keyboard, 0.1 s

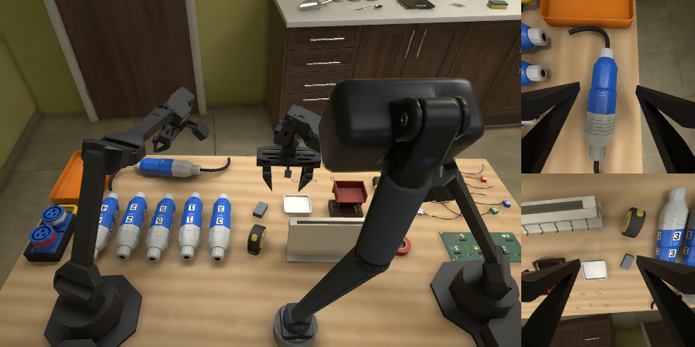R 75 637 614, -1 100 -4, -100 -1 2, 66. L -306 712 867, -51 86 4, 5 -1 100, 66. Camera 836, 1 70 72, 100 -2 0

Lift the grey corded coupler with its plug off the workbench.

L> d1 f5 w3
